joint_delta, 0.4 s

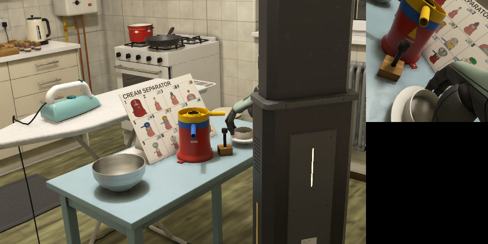R joints 24 15 59 38 -77 -98, 537 -65 59, -1 0 -100, 42 91 0, 73, tips 20 10 149, 27 103 149, 5 102 149, -17 96 145. Torso joints 824. Base. Camera -1189 544 723, 93 -19 -32, -22 -98 -5

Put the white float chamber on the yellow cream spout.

R468454712483425675486t501515500i500491500m500494499r500500500 B500500500
